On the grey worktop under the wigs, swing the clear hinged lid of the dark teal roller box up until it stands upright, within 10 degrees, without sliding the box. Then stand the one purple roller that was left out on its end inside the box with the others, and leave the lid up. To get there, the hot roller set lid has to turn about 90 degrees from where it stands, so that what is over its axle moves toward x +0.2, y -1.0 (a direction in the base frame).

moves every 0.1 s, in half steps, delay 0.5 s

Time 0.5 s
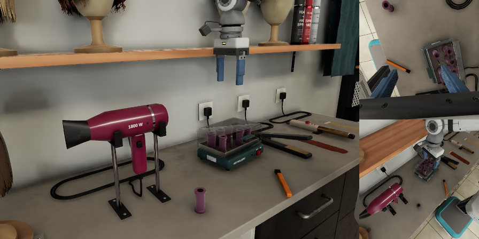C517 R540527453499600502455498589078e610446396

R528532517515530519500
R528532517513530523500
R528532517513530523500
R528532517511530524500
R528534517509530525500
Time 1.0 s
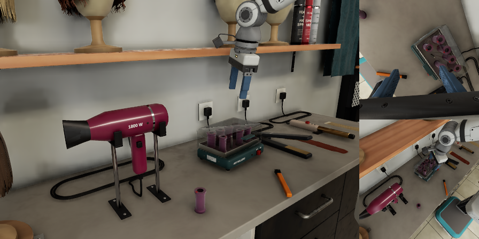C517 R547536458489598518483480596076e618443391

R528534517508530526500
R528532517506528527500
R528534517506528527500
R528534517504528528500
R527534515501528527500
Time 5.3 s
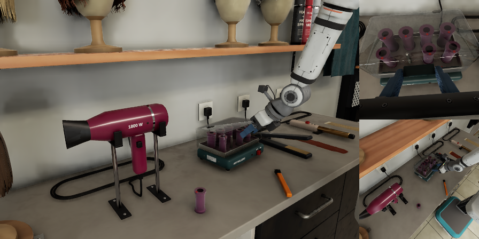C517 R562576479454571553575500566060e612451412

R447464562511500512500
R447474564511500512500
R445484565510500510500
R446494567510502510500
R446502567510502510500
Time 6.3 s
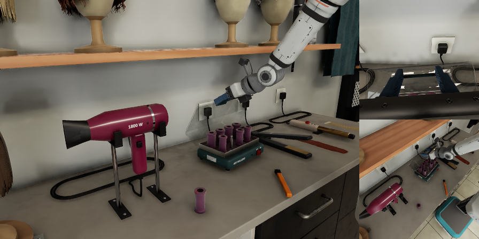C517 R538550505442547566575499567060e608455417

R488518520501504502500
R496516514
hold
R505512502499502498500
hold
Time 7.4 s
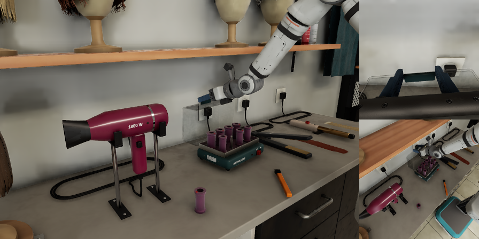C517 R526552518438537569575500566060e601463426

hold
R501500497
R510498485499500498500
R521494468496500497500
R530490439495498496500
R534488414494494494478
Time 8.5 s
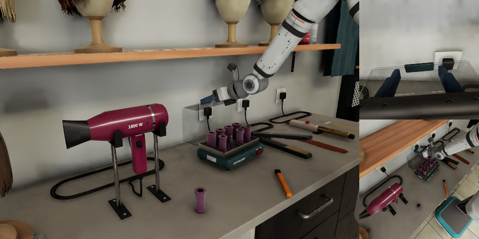C517 R530552512439540569575500566072e603460422

R495496381503468494500
R492500380502466495500
R487504379502466495500
R484508378502464495500
R482516379502462495500
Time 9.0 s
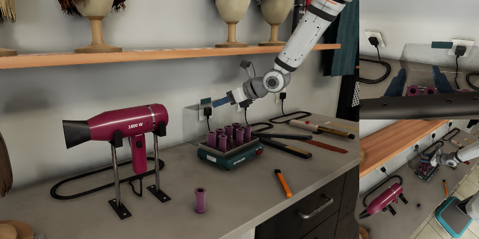C517 R536550484432544558563495578050e611449407

R481524380499460494500
R477530382499460494500
R476540387498460492500
R474552393495460491500
R476568404491462489500
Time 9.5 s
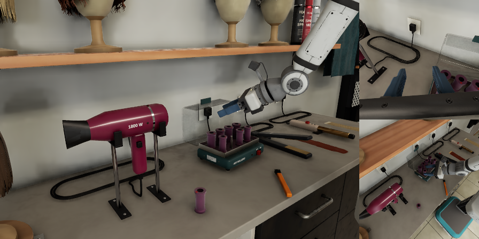C517 R534550453420547538538490592050e616444395

R475580415490464487500
R476590433489470485500
R478594453489478485500
R485578474491486489500
R493554488493492492500
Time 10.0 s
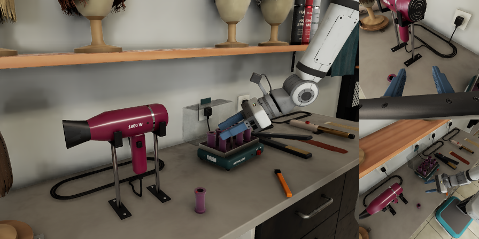C517 R529559424416553509504489599050e612445393

R500526496
R499508498
hold
R500500500
R500502500
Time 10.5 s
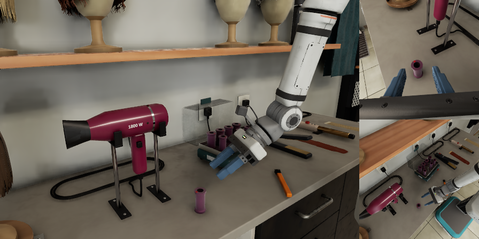C517 R523580409423562486481499598050e593455402

R490508499
R479516496
R466526492
R457532490
R456532488
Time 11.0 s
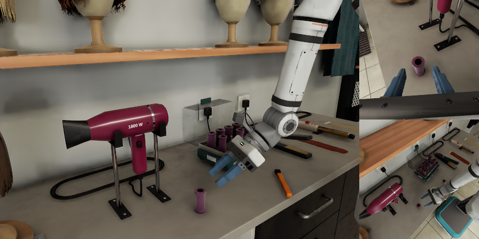C517 R523584408424563484480500598050e590458404

R463530491
R474522494
R482514496
hold
hold
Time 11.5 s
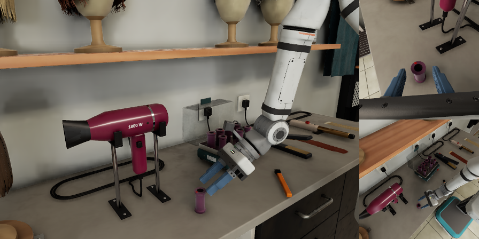C517 R515589406424563484480500598050e583462404

R500500500502500499500
R500500500502500499477
hold
hold
hold
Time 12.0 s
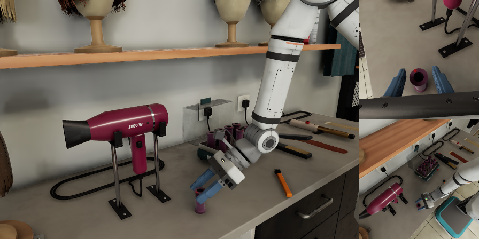C517 R510594405424563484480500598050e577467404

hold
hold
hold
hold
R502482503502502503500
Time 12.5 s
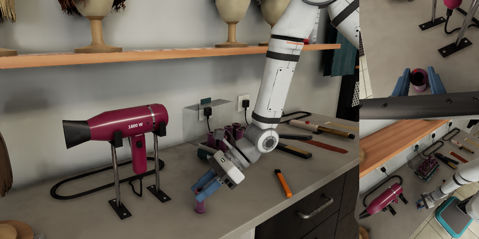C517 R510594405424563484480500598030e577467403

R505460509503504505500
R515436526504510507500
R528424546506518506500
R540424567507526505500
R548434581505534502500
R552446588504538500500
R553456590502540499500
R554464591502540499500
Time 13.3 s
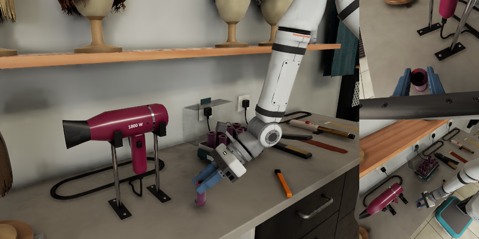C517 R512585408421561490485497599029e586459401

R553468594499540498500
R554474596499540498500
R554478596499542498500
R552482597497540499500
R551484600496540500500
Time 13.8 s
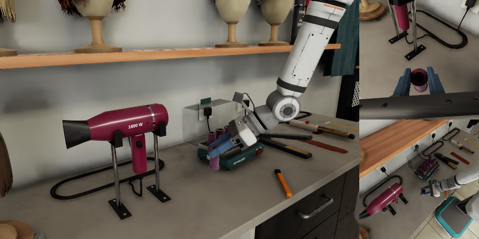C517 R523571427421560514512493599029e601450398

R549488603496540500500
R545492605496540500500
R536498606494536501500
R528504603494532501500
R510510584498522501500
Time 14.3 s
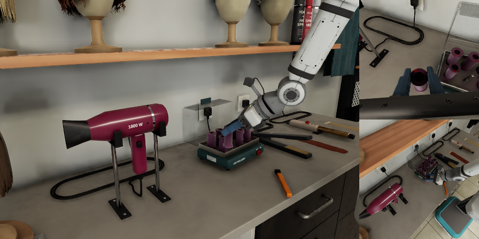C517 R537564451431561539545494589029e611447398

R496512555
R491508525500504500500
hold
hold
hold
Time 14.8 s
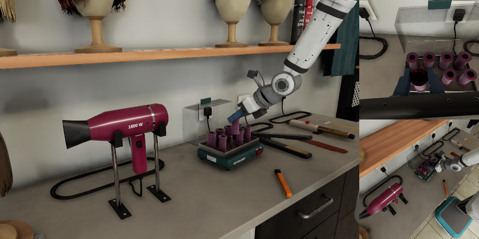C517 R547562478446563556571499570029e612448405

R498512501
R497522504
R497528504
R498528501
R501534497
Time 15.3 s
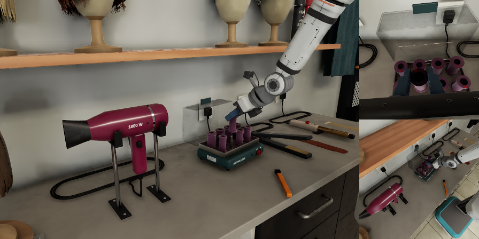C517 R547564485449563558575500566029e610451409

R500540500
R500546500
R500546500
R500536500
R500524500
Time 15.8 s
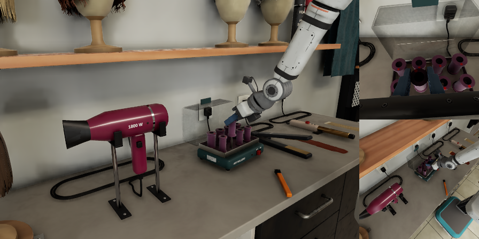C517 R546569486449563558575500566029e607453413

R500510500
hold
R500502500
hold
R500502500500500500511
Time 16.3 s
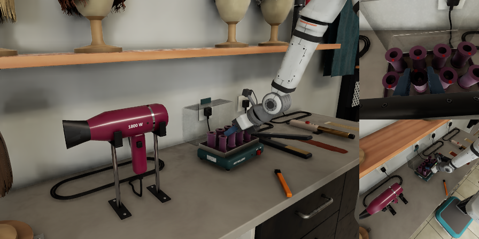C517 R546580486449563558575500566029e602459420

hold
hold
hold
R502496499
R505484493
R514468483
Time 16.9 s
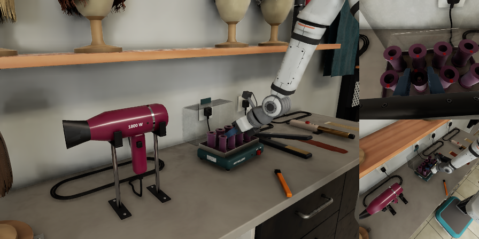C517 R546581486449563558575500566031e601460421

R528452468
R541444454
R549442445
R550450442
R542464451
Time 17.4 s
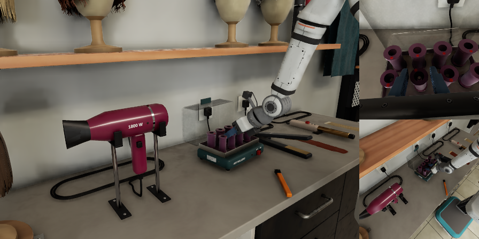C517 R547580485449563558575500566040e602459420

R530476467
R515488482
hold
hold
hold
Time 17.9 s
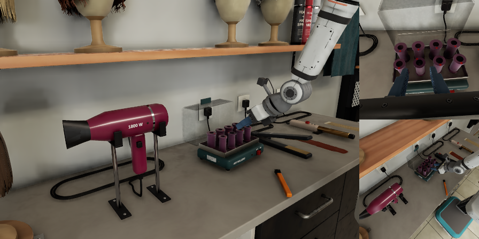C517 R557567474449563558575500566040e614448405

hold
hold
hold
hold
hold
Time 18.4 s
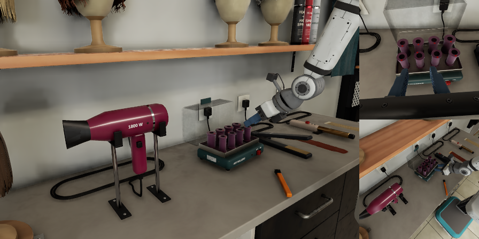C517 R561564469449563558575500566040e618445400

hold
hold
hold
hold
hold
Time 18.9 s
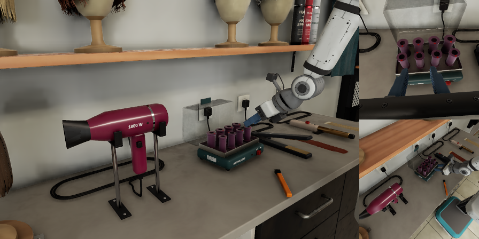C517 R561564469449563558575500566040e618445400

hold
hold
hold
hold
hold
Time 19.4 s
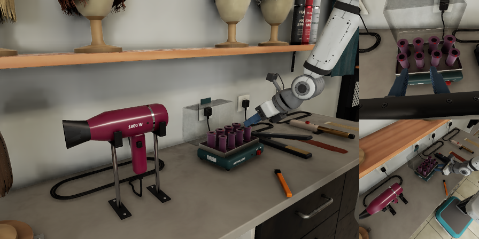C517 R561564469449563558575500566040e618445400

done
